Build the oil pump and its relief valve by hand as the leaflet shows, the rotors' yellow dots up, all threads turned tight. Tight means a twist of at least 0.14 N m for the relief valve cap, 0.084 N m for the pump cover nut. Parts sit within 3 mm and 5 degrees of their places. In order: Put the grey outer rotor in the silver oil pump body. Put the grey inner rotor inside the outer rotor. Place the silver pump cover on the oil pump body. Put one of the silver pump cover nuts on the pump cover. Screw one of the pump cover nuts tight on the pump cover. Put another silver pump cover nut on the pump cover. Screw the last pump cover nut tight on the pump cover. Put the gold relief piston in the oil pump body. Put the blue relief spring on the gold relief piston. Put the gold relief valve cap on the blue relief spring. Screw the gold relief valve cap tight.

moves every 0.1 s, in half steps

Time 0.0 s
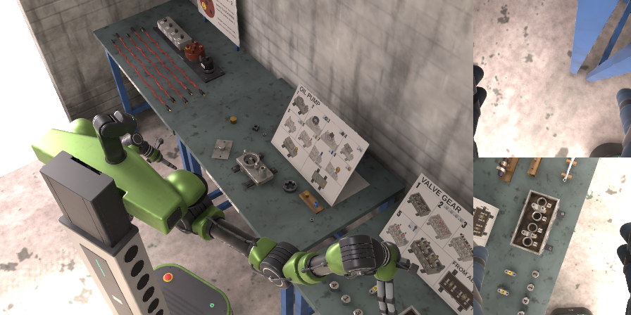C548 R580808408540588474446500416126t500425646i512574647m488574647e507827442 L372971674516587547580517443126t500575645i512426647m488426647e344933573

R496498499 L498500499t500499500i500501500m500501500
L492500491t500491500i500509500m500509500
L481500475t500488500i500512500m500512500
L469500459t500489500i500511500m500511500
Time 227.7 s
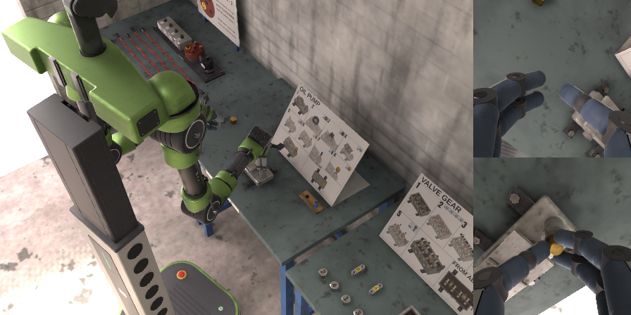C548 R494893592500600500492500400002t500490645i512510646m488508646e445834502 L449883640537588529591471471014t500516645i512485647m488485647e355834565

hold
R498498499500502500500t500503499i500496498m500498499
Rt500501500i500499500m500500501
Rt500499500i500502500m500502500
R500496497t500497500i500503500m500503500
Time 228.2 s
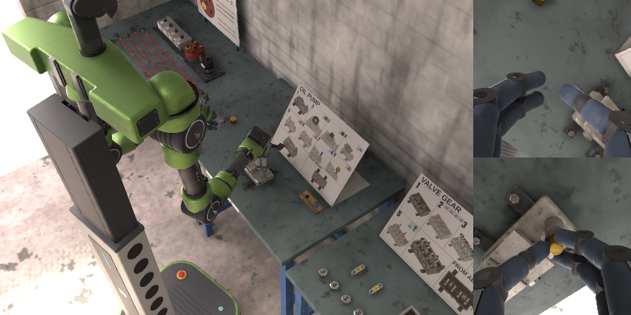C548 R494893592500600500492500400004t500489645i512512647m488509647e445834502 L449883640537588529591471471014t500516645i512485647m488485647e355834565

R500484497503498497500t500496500i500504500m500504500
R504470493507498495500t500494500i500505500m500508500
R511460483516496487500
R524458468525496480500i500502500
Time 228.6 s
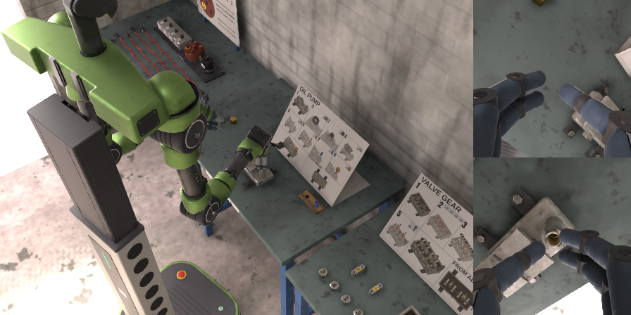C548 R495889591502600503493503400015t500484645i512516647m488515647e444834500 L450883640537588529591471471014t500516645i512485647m488485647e355834565

R544464448532496469500m500502500
R565472427531500463500t500499500
R585482407524502463500
R600488396514506468500
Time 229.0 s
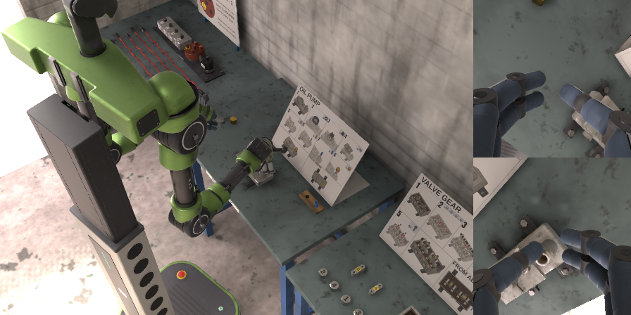C548 R504884582519596519496520402018t500482645i512517647m488517647e435834489 L449883639537588529591471471014t500516645i512485647m488485647e355834565

R606496391505508475500
R611502392500508482500
R609512391499508483500
R607518394500504484500
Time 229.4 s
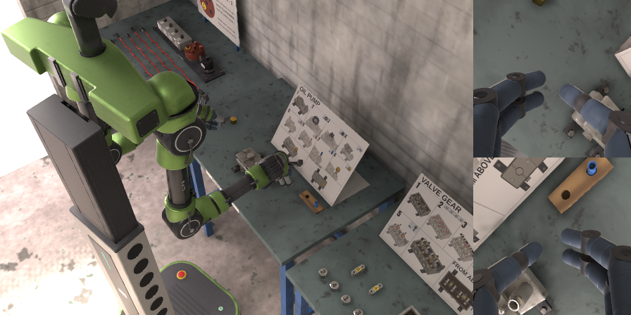C548 R519884567530593521495523403018t500482645i512517647m488517647e431833489 L449883640537588529591471471014t500516645i512485647m488485647e355834565

R593526403503502484500
R576528420504498483500
R548524447
hold
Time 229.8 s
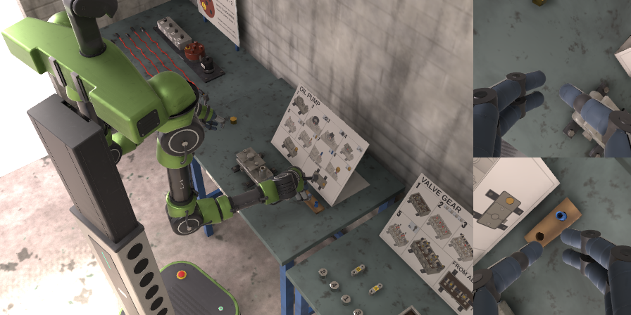C548 R535889552538590522497526403018t500482645i512517647m488517647e432834493 L450883639537588529591471471014t500516645i512485647m488485647e355834565

hold
R501500496
hold
hold
R507508504494500510500
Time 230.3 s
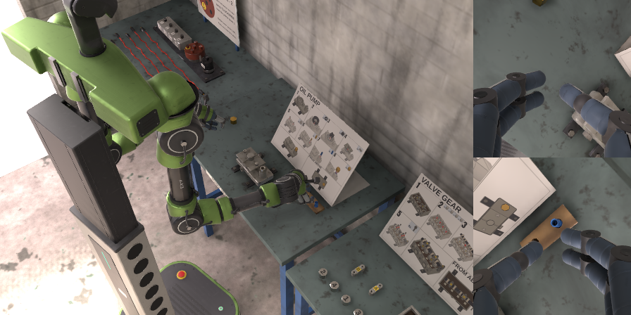C548 R536889551539589522497526403018t500482645i512517647m488517647e433834493 L450883640537588529591471471014t500516645i512485647m488485647e355834565

R518520510486500522500
R531532519478500539500
R539540522471500549500
R541546522470500553500
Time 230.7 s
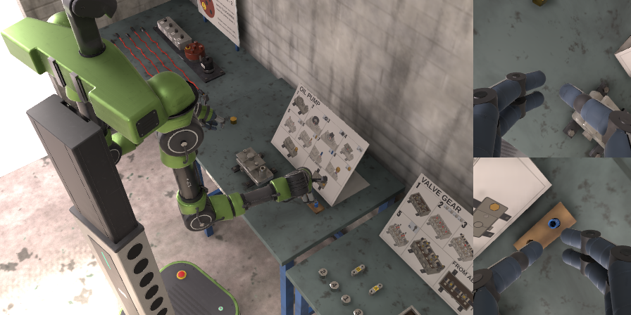C548 R539894553524596514494516401018t500482645i512517647m488517647e445834497 L449883640537588529591471471014t500516645i512485647m488485647e355834565

R537552518473500548500
R525554514480500536500
R512554508486500522500
R503548503
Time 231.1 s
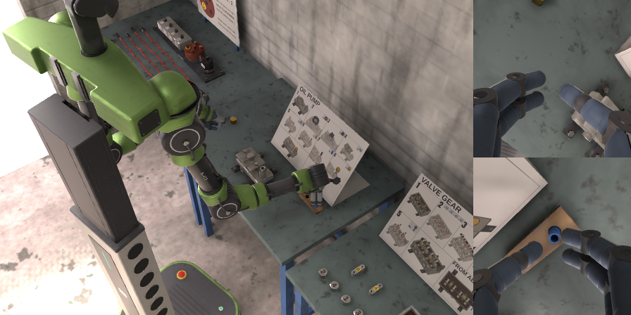C548 R544903555502600501492502400018t500482645i512517647m488517647e462832505 L450883640537588529591471471014t500516645i512485647m488485647e355834565

R500538500
R498524499
hold
R500504500
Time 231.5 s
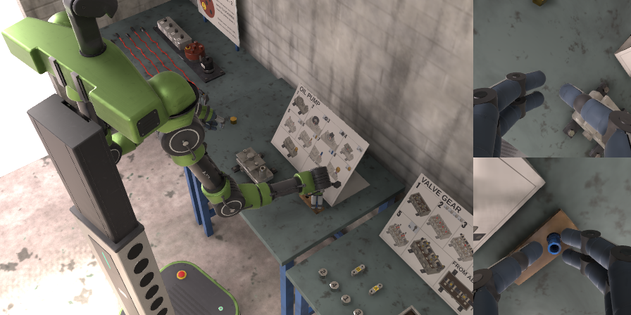C548 R544908555500600500492500400018t500482645i512517647m488517647e465831506 L449883639537588529591471471014t500516645i512485647m488485647e355834564

hold
hold
hold
R497498500500502500500t500504500i500496500m500495500
Ri500495500
